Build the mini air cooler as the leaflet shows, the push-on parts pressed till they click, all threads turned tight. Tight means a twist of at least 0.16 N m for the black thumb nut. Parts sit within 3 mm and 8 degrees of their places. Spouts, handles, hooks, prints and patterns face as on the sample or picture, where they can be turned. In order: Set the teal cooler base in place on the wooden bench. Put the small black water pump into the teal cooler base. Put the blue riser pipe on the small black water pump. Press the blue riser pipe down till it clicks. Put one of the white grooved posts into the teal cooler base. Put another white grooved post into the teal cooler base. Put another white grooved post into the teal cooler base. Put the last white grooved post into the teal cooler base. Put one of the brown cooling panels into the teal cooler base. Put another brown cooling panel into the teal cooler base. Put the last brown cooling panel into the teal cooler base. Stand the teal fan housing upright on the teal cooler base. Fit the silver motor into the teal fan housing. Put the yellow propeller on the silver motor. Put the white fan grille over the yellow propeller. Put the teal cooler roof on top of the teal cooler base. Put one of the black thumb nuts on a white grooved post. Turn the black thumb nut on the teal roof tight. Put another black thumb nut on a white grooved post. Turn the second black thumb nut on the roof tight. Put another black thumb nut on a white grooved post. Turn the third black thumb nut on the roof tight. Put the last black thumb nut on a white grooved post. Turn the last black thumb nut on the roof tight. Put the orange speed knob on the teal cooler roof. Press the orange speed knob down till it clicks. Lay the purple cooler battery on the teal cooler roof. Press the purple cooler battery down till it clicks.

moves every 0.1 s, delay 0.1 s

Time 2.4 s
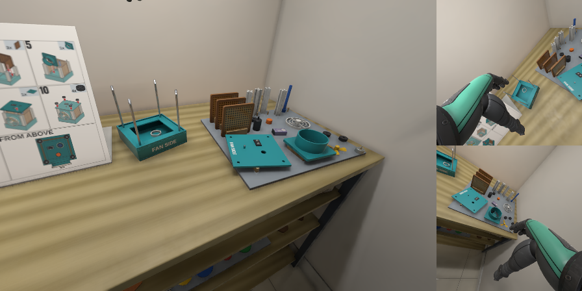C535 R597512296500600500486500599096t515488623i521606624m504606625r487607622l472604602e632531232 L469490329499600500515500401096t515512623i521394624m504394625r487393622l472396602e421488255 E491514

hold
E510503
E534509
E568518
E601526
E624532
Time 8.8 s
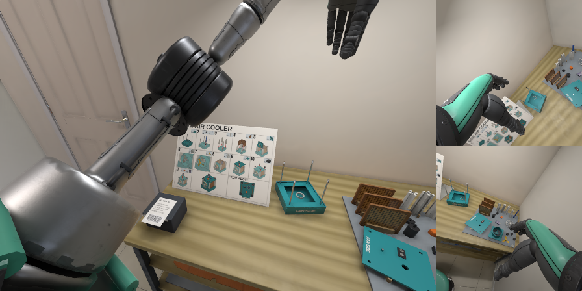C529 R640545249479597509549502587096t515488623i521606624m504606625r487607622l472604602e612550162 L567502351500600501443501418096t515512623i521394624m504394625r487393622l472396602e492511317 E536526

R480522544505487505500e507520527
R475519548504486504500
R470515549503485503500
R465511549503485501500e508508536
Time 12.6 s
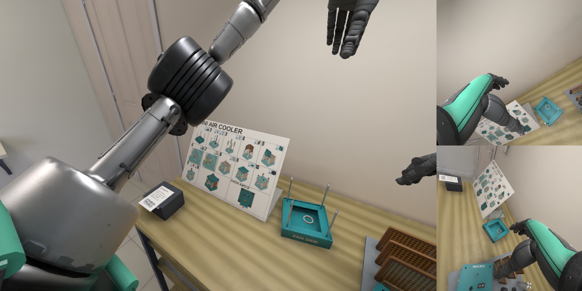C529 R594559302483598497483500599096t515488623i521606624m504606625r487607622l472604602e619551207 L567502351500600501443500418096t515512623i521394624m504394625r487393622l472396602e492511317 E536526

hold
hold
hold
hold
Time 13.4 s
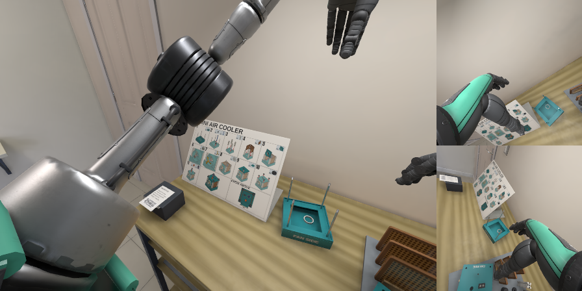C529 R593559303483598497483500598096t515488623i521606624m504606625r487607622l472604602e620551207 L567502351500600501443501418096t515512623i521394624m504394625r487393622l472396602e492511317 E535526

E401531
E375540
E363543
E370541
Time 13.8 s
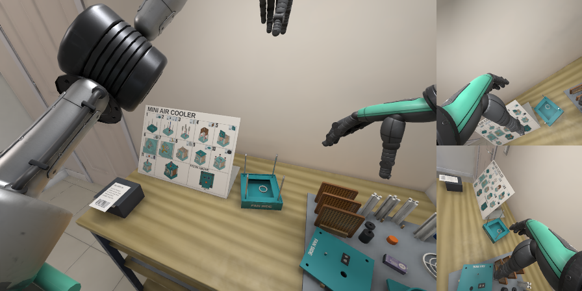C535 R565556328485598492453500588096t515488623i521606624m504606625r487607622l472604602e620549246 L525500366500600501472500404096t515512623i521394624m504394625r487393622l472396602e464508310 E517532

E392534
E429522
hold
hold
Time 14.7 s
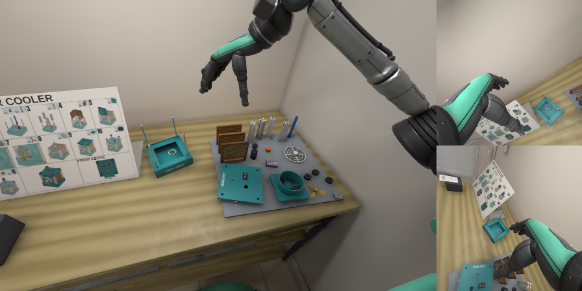C545 R506553348491598485415500552096t515488623i521606624m504606625r487607622l472604602e595545304 L452496360499600500524500403096t515512623i521394624m504394625r487393622l472396602e428505281 E486541

R491508501501502499500t500507501i500493501m500493500r500493500l500495503
R482517503501504498500t500511501i500488501m500488500r500488500l500492504
R474524504502506498500t500515501i500486501m500488500r500488500l501492504
R465532505503508498500t500513500i500488500m500488500r500488500l501492504
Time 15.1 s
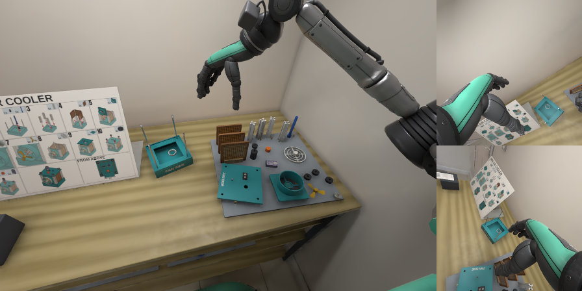C545 R501557349492599487417501555084t515497624i521595626m504597625r488597622l472598606e593546305 L452496360499600500524501403096t515512623i521394624m504394625r487393622l472396602e428505281 E486541

R460536506504510497500t500512500i500489500m500488500r500488500l500492503
R457539506503510497500t500513500i500490500m500488500r500488500l500490502
R457538506504510497500t500506500i500490500m500488500r500489500l500488501
R457539506504510497500t500511499i500495499m500498499r500495500l500493500
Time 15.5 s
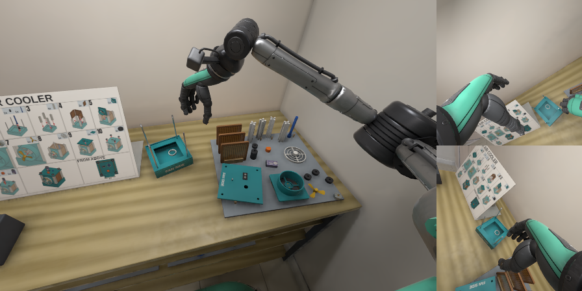C545 R486572351494599491424501565052t515513624i521581626m504581625r488581622l473586609e583550309 L452496360499600500524501403096t515512623i521394624m504394625r487393622l472396602e428505281 E486541

R458539506504511497500t500499500i500498500m500499500l500501500
R458540506504511497500t500499500i500499500m500499500r500498500l500498500
R460540506504510497500t501515497i500490498m500493499l500496500
R466543505503508498500t500502500i500499500m500498500l500500499e466510501
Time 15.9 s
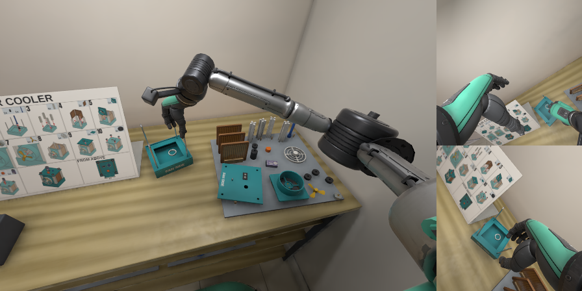C545 R469587354498600497435501576046t515516624i521576625m504578625r488577622l472580610e569555312 L452496360499600500524501403096t515512623i521394624m504394625r487393622l472396602e428505281 E486541

R474546505503506498500t500508499i500497500m500498500l500499500e473513497
R484551503502504499500t499494501i500504501m500501501e483518494
R492554501e490521492
R498551501l500499500
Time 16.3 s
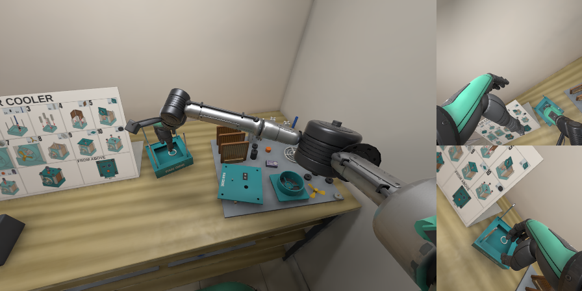C545 R460604355501600500440501580035t515524624i521573625m504575625r488576622l472579609e557561312 L452496360499600500524501403096t515512623i521394624m504394625r487393622l472396602e429505281 E486541

R500543501
R501531500501501500500
R501520499
R500509500
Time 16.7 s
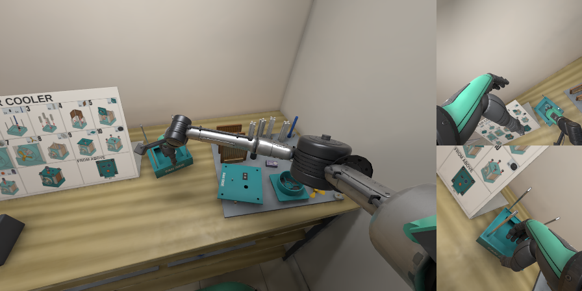C545 R460621356501600500440500580041t514519624i521575625m504576625r488576622l472578609e555568308 L452496360499600500524500403096t515512623i521394624m504394625r487393622l472396602e428505281 E486541

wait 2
R500499499
hold
R500500500
R501502500
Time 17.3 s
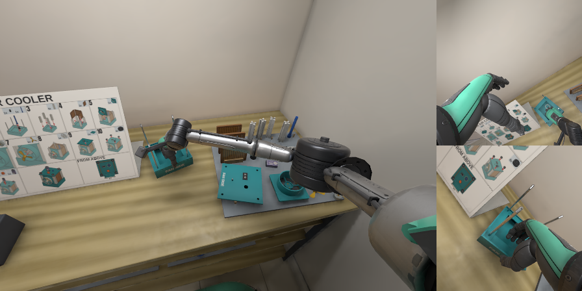C545 R460624355501600501441500581041t514519624i521575625m504576625r488576622l472578609e555569308 L452496360499600500524500403096t515512623i521394624m504394625r487393622l472396602e428505281 E486541

R501505500
R502509499
R502511499
R502511499
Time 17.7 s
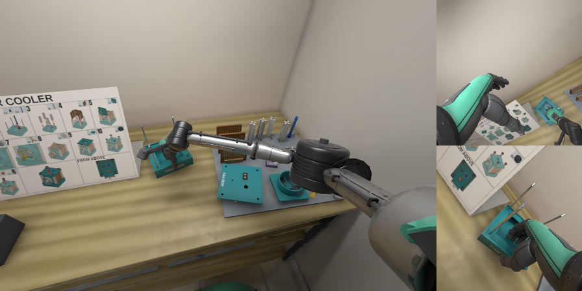C545 R460626355501600501441500581041t514519624i521575625m504576625r488576622l472578609e555570308 L452496360499600500524500403096t515512623i521394624m504394625r487393622l472396602e428505281 E486541

R501509500
R500506500
R500503500
hold
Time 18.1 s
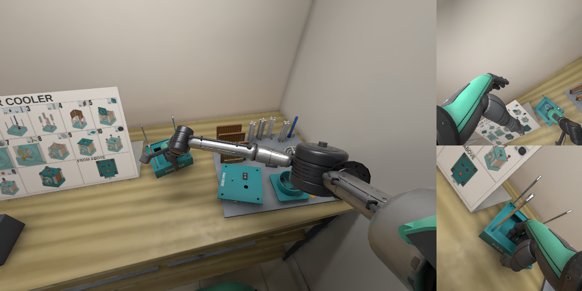C545 R460630355501600501441500581041t514519624i521575625m504576625r488576622l472578609e555571307 L452496360499600500524500403096t515512623i521394624m504394625r487393622l472396602e428505281 E486541

hold
Rt501505500i500494500m500494500r500494500l500495500
Rt501511500i500489500m500488500r500489500l500489500
Rt500511500i500488500m500487500r500488500l500489500
Rt500509500i500495500m500494500r500494500l500495500
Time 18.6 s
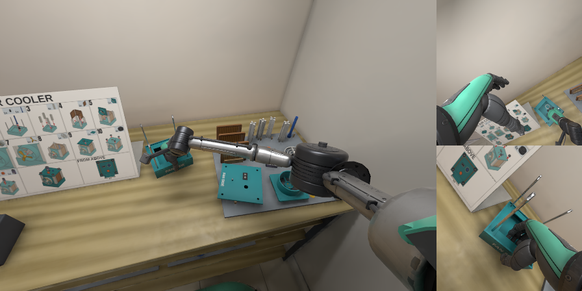C545 R460630355501600501441500581030t515524624i521569626m504570626r488570622l472572609e555571307 L452496360499600500524500403096t515512623i521394624m504394625r487393622l472396602e428505281 E486541

Rt500498500i500498500r500495500l500495500
Rt501514495i500491497m500497498r500495500l500494500
Rt503530487i499482493m500492496
Rt505541479i499477490m500489495r501493497
